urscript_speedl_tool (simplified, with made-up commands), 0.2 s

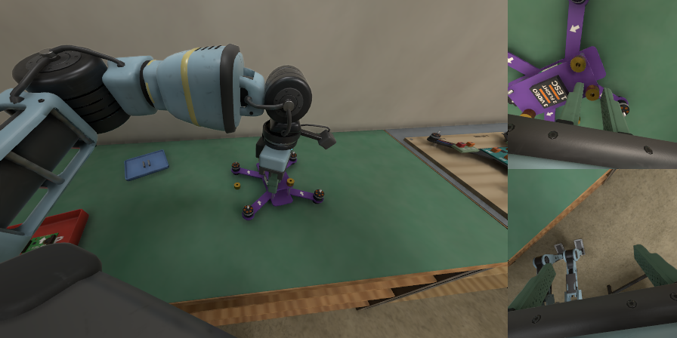R 394 177 21, 0 100 0, 95 0 -33, 110. L 50 307 273, 0 100 0, -36 0 -93, 25. Base. Head 19 44. Camera 382, 0 69 72, 100 0 0

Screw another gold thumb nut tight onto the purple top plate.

right: speedl(in_tool([0.000, 0.000, 0.000, 0.00, 0.00, 0.00]), a=5)
right: rq_move(0)
left: speedl(in_tool([0.000, 0.000, 0.000, 0.02, 0.04, -0.02]), a=5)
left: rq_move(222)
set_base([0.000, 0.000, 0.00])
set_head([0.00, 0.00])
